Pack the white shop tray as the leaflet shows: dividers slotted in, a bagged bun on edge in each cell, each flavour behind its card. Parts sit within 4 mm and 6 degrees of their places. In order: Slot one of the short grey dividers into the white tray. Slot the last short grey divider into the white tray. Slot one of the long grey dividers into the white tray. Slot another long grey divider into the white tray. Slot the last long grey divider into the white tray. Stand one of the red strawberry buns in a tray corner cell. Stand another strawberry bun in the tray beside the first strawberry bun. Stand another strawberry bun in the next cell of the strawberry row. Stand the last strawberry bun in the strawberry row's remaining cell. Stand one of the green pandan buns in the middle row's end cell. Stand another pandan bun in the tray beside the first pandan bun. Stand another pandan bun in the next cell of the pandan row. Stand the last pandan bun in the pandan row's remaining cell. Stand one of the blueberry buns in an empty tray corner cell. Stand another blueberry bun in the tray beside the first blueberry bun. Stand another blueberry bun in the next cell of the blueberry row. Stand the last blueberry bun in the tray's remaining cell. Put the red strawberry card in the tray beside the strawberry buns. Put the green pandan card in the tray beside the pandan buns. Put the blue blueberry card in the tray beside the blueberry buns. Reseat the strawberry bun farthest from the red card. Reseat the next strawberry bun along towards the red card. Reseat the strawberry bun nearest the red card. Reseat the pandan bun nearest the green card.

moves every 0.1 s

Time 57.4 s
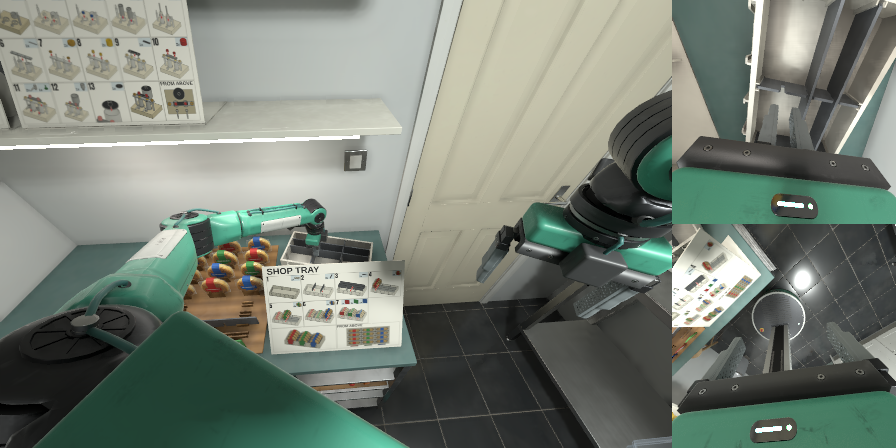C543 R566574291500600500589500454110e644534241 L481681400500600501519499598016e408599346 E526543

L455484473500497500500
L455485473499497500500
L456485473499497500503
L455486473500496500500
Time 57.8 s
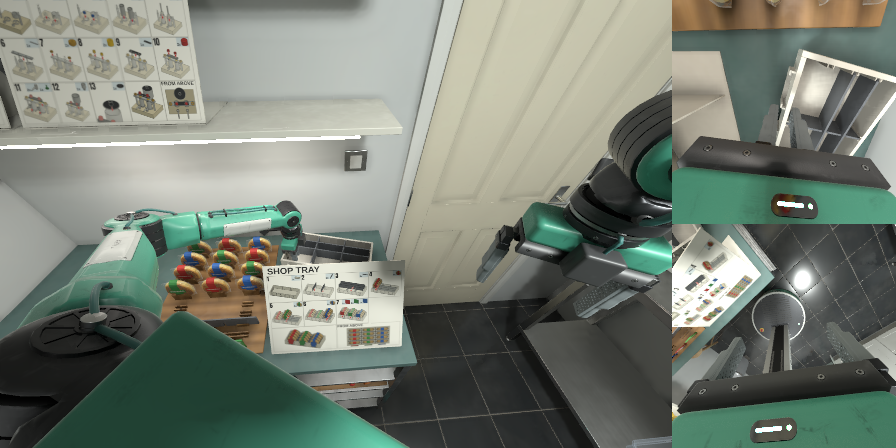C543 R566574291500600500589499454110e644534242 L461674390500600501515499599019e387591338 E526543

L455486473500496500500
L455486472499497500500
L455486472499497500504
L456485473500497500500
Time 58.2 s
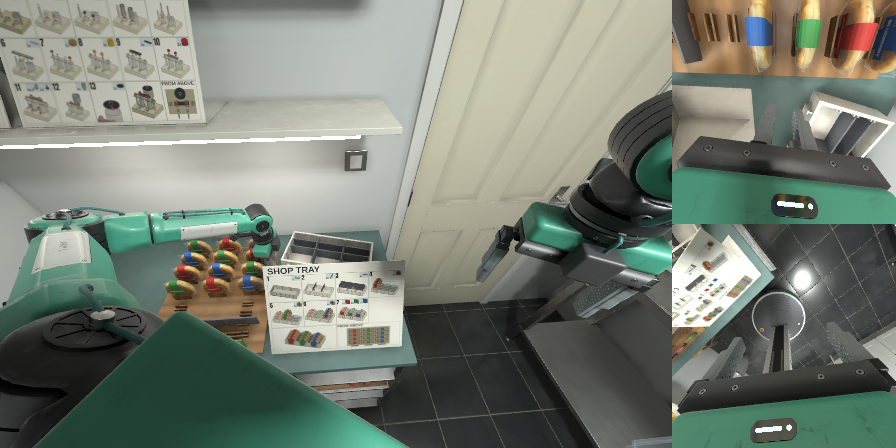C543 R567574291501600500589499454110e644534242 L441669379501600501509499600023e370579326 E526543

L456486473500497500500
L456487471500497500500
L457489470500497500503
L459493467499497501500
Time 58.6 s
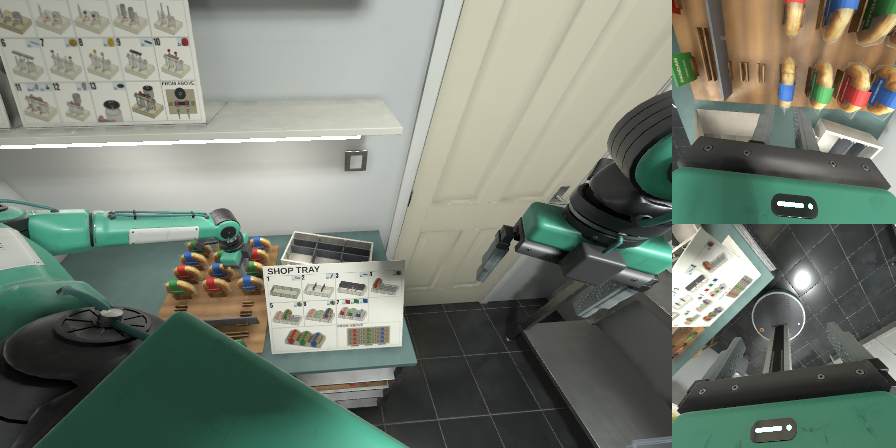C543 R567574292501600500589499454110e645534242 L421664367501600501505498600026e358564313 E526543

L461498463499497500500
L463501462500497500500e488468473
L464504460500497500500e491472474
L465506459500496500500
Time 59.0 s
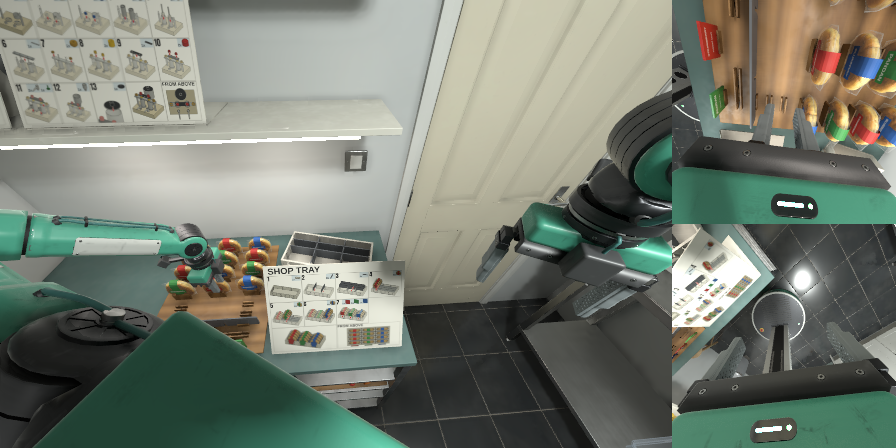C543 R567574292501600500589499454110e645534242 L404665352501600501500499600026e353549301 E526543

L468511461
L473517466500498500500
L481521475500498500500
L490521486
